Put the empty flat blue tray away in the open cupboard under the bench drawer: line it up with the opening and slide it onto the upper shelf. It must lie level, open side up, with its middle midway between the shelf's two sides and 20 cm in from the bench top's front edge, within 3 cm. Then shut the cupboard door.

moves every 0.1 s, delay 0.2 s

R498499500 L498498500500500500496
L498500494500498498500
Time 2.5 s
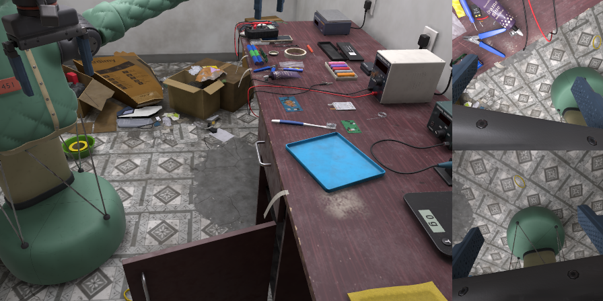C536 R418571401500600500433500426110e306536346 L533576542500600500433500426110e466566639

L498504484499496496489e507501492
L498510471499493493500e511503488
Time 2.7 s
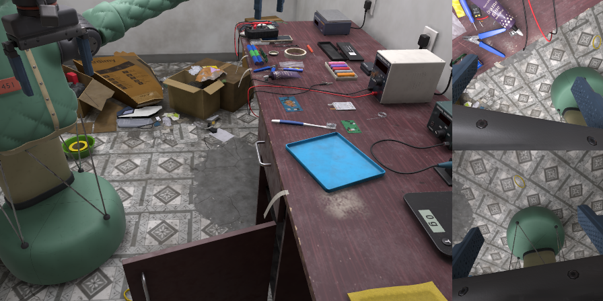C536 R418571401500600500433500426110e306536346 L533576541500600500433500426106e467566639

L498515461498490490492e514504484
L497517455498488488500e514498481
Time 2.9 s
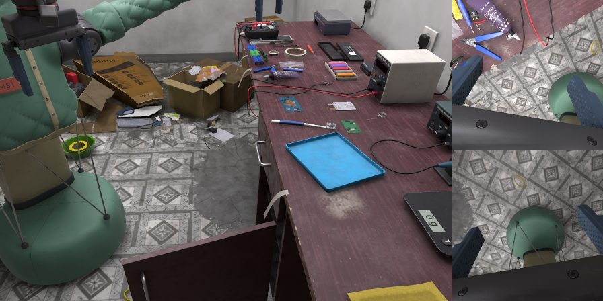C536 R418571401500600500433500426110e306536346 L533578537504600499436502423099e467566639

L497518452497487487493
L497518450497487487500
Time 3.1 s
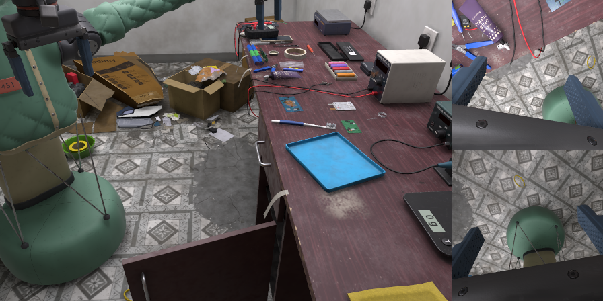C536 R418571401500600500433500426110e306536346 L533582529511599499442506418091e470567636

L497518450497487487492
L496518450497486487500e513476468
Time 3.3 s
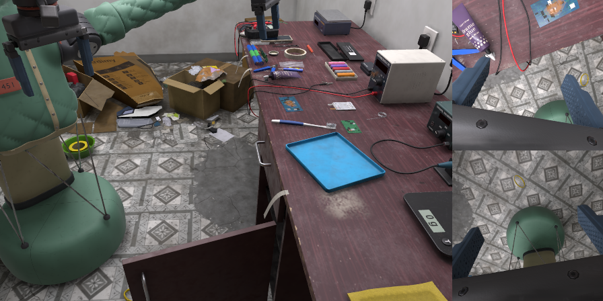C536 R418571401500600500433500426110e306536346 L532586519520598499451509413084e472566632

L497518451497486487492
L497517451498487487500
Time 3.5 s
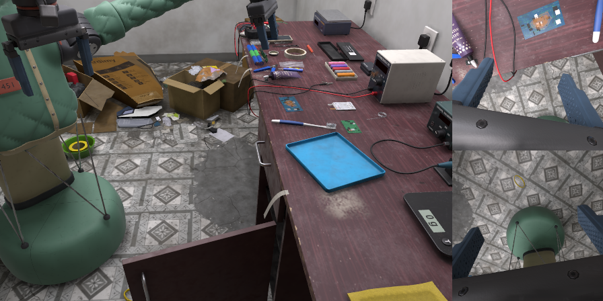C536 R418571401500600500433500426110e306536346 L532590508529596500461512409076e474562627

L497518451498487487492
L496517451497487487500e515475450
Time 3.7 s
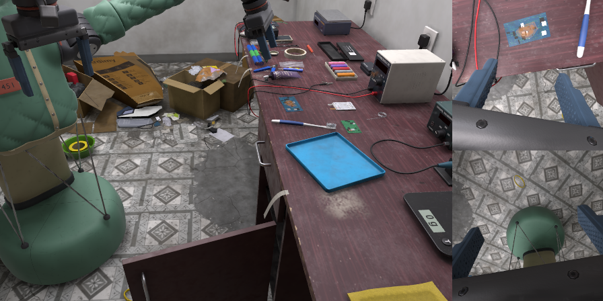C536 R418571401500600500433500426110e306536346 L531594498538593501471513405068e477557621

L496517452497487487493e514476446
L496517451497487486500e514477439
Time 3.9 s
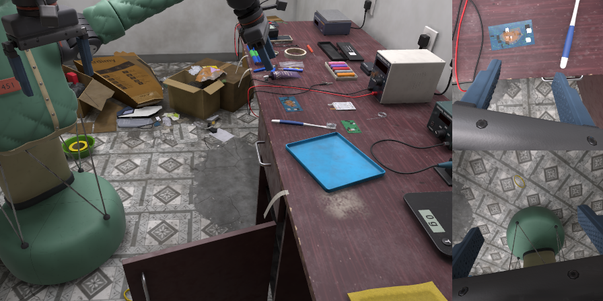C536 R418571401500600500433500426110e306536346 L531598488546589504482514403060e480552612

L497517453498487487492e518493438
L496516453498487487500e519501435
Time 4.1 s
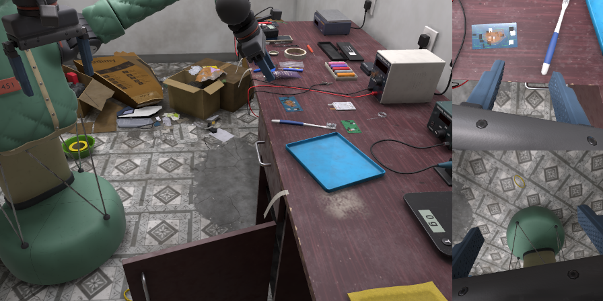C536 R418571401500600500433500426110e307536346 L530602478553584507492513401053e482547602

L496518452497487487492
L496517452497487487500
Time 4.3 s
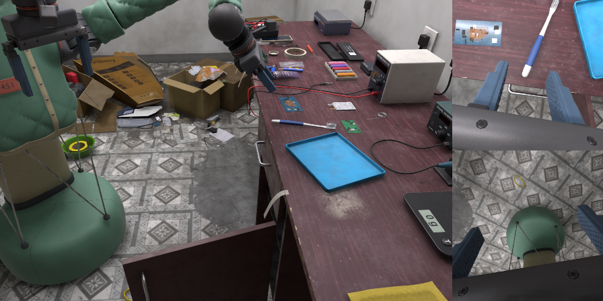C536 R418571401500600500433500426110e307536346 L530606468560579512503512401045e485544590

L495516452498487487494
L495515454498487487500e504499424
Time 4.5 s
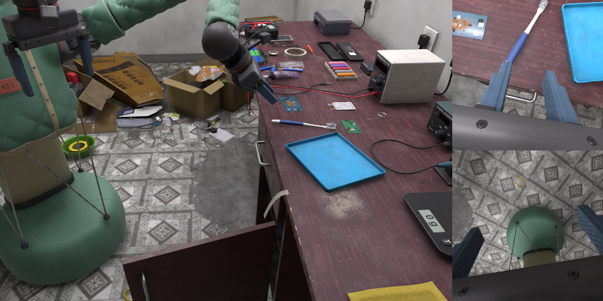C536 R418571401500600500433500426110e307536346 L529610458566574516513509401037e488544577

L495514457498488488497e501502429
L496511466498491490500e499505442
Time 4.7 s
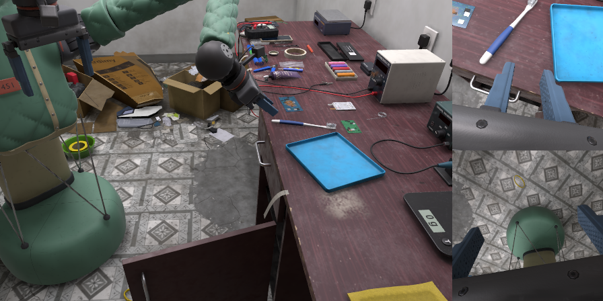C536 R418571401500600500433500426110e307536346 L528614448570568522524507403031e490544563

L497509476498494493500e499507457
R499498501 L498503487499496496500
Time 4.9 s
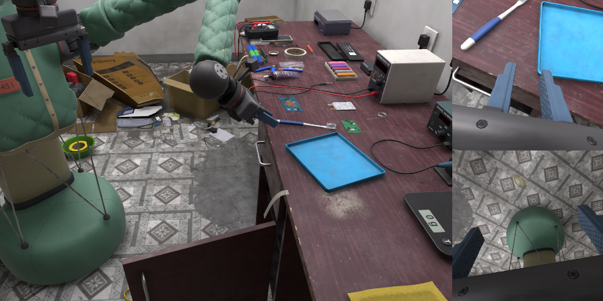C536 R418571401500600500433500426110e307536346 L527617439573562527532503405028e490543549

L499500495
hold
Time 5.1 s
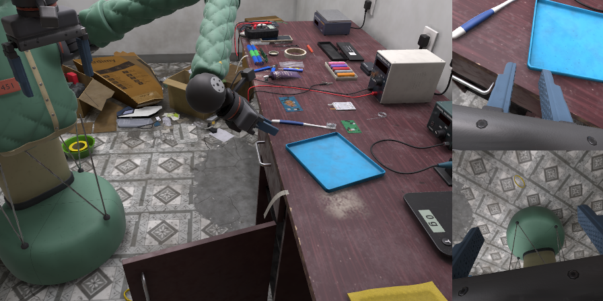C536 R418571401500600500433500426110e307536346 L527619435575559529536500407028e489544540

hold
hold
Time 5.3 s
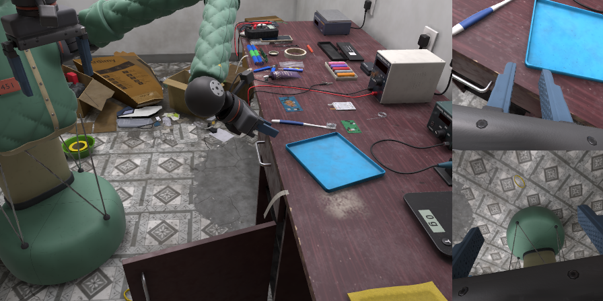C536 R418571401500600500433500426110e307536346 L527619434575559530537500407028e489544538

hold
L499498501
L499496502
hold
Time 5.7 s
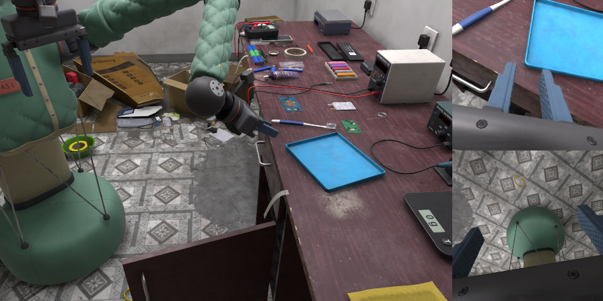C536 R418571401500600500433500426110e306536346 L527619434575559530537500407028e489544538

hold
hold
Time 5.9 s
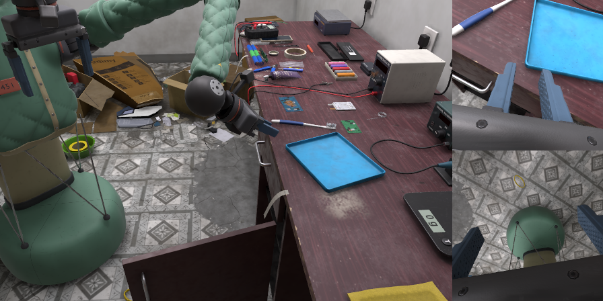C536 R418571401500600500433500426110e307536346 L527619435575559530537500407028e489544538

L507503503
L515507506
L524512510
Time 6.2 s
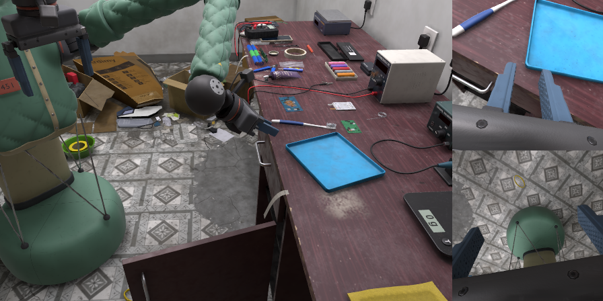C536 R418571401500600500433500426110e307536346 L527619435575559530537500407028e489544538

L529514512e506514503
L529516512e506515502
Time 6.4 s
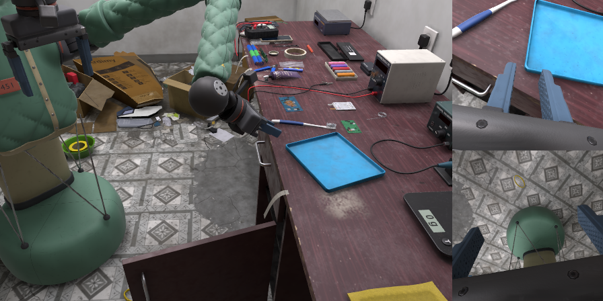C536 R418571401500600500433500426110e307536346 L530620436575559530537500407028e490545539

L526515510
L520516508e509524502
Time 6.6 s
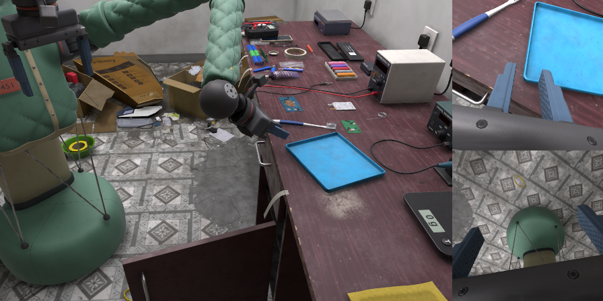C536 R418571401500600500433500426110e307536346 L536624438575559530537500407028e491547541

L515515507e510529503
L511513505e508525501
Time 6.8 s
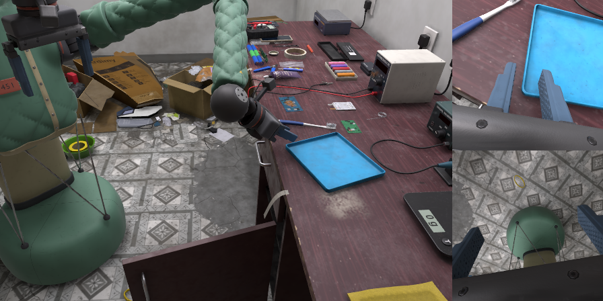C536 R418571401500600500433500426110e307536346 L542627440575559530537500407028e492550542

L508509504e505516497
L504503502e502508495
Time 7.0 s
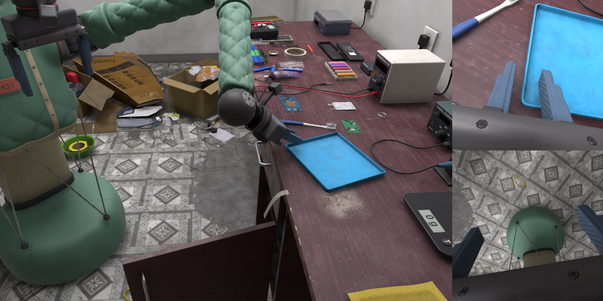C536 R418571401500600500433500426110e307536346 L545630441575559530537500407028e494554544

hold
hold
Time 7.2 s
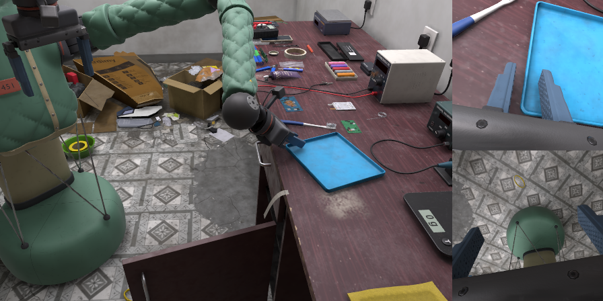C536 R418571401500600500433500426110e307536346 L547633442575559530537500407028e495557545

L499499500500501500472
L499499500
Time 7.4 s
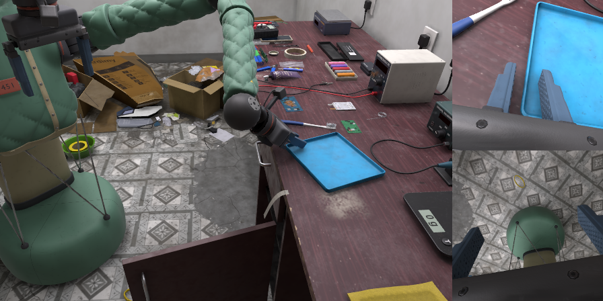C536 R418571401500600500433500426110e307536346 L548633442575559530537500407028e495558545

hold
hold
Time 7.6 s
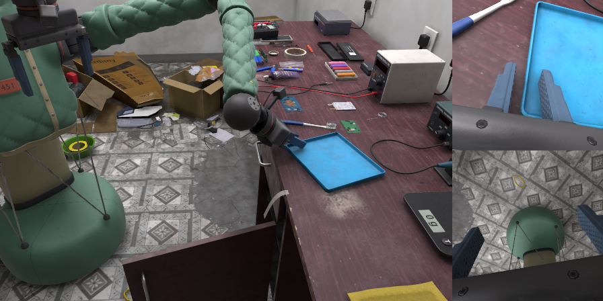C536 R418571401500600500433500426110e307536346 L548633442575559529536500407028e495558545

hold
hold
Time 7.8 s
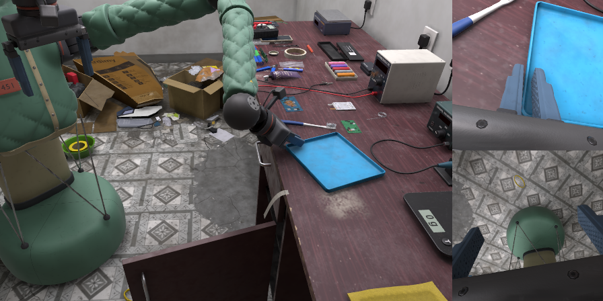C536 R418571401500600500433500426110e307536346 L548633442575559529536500407003e495558545

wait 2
L495488500
L490478502
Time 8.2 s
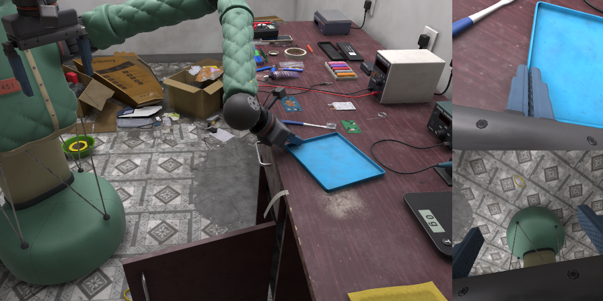C536 R418571401500600500433500426110e307536346 L548633442575559529536500407002e495558545

L477474507499502499500e497489507
L463479513499503499500e497489514
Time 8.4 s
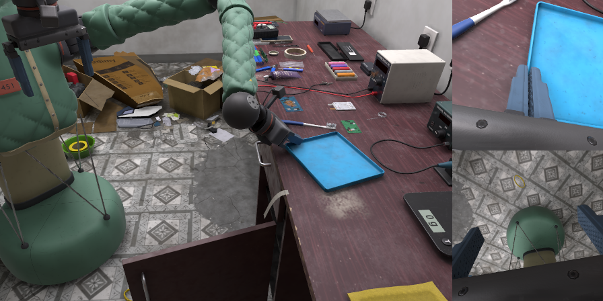C536 R418571401500600500433500426110e307536346 L547631442575559529536501407002e494557546

L453487518500505499500e498492518
L449493520500506500500e499496519
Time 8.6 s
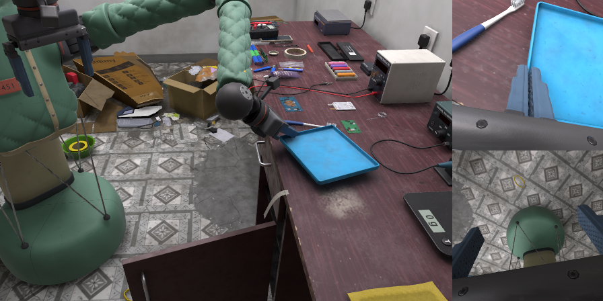C536 R418571401500600500433500426110e307536346 L542627444576559528534500406002e494554549

L447497522500506500500e499498518
L447498522500505500500e499499516
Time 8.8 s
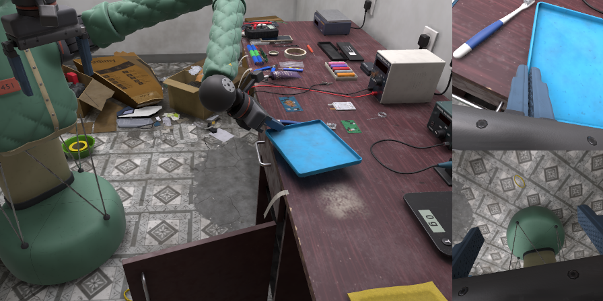C536 R418571401500600500433500426110e307536346 L532625448577559524530500405002e493552553

L446498522500505500500e499500515
L447497521500506500500e498498512
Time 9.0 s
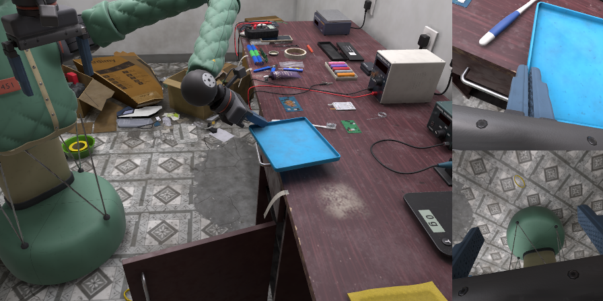C536 R418571401500600500433500426110e307536346 L521624453578559521526500403002e493551559

L447497521500506500500e498498510
L447498521500506500500e499499508
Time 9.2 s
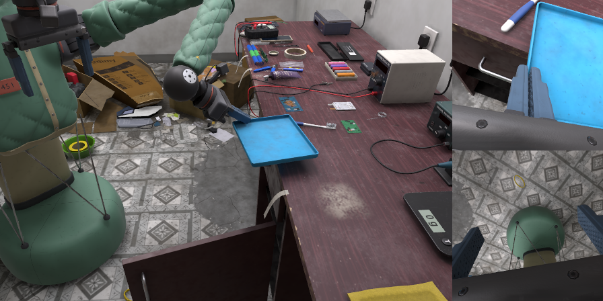C536 R418571401500600500433500426110e307536346 L510624457579559518522500402002e492550563

L449502522500505500500e500501506
L451509523500505500500e501504503
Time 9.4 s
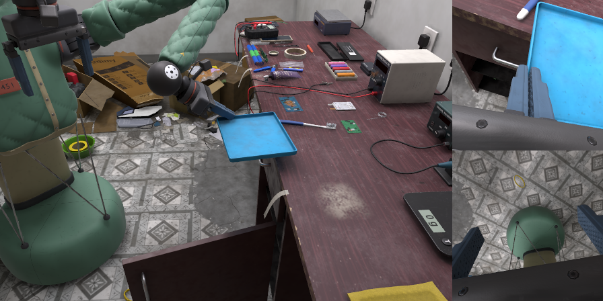C536 R418571401500600500433500426110e307536346 L499624462580559514517500402002e492549567

L458522524500505500500e504511501
L469535524500505500500e506517500
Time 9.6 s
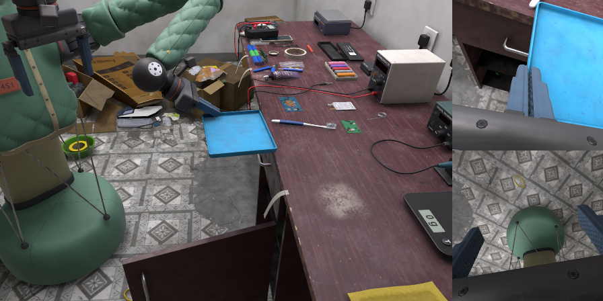C536 R418571401500600500433500426110e307536346 L489625466580559511513500401002e491548569

L482546522500504500500e509525499
R499499500 L494551519e510530498
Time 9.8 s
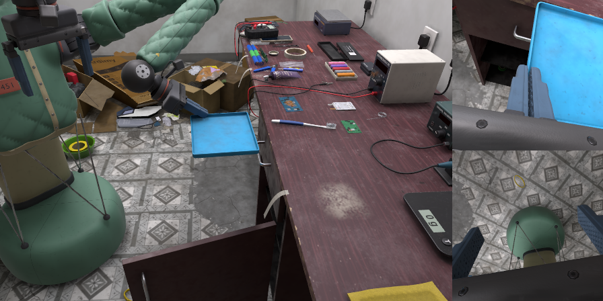C536 R418571401500600500433500426110e307536346 L481630471581559508510500400002e492550570

L501554516500502500500e510532498
L503555515e510532499
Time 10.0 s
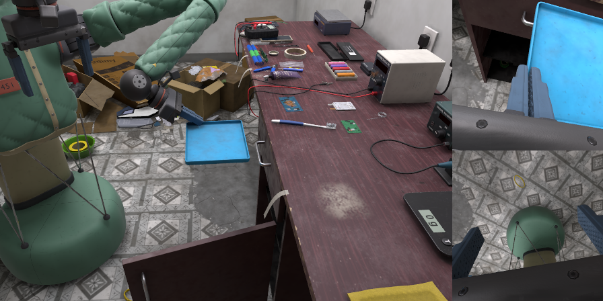C536 R418571401500600500433500426110e307536346 L479640475581559506507500400002e493554570

L503552514e509531497
L503553513500501500500e508532494
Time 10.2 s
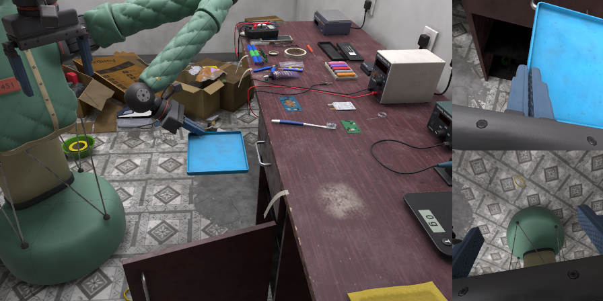C536 R418571401500600500433500426110e307536346 L480652479581559505506500400002e495561570

L503553511e508531492
L503555510500501500500e507532488
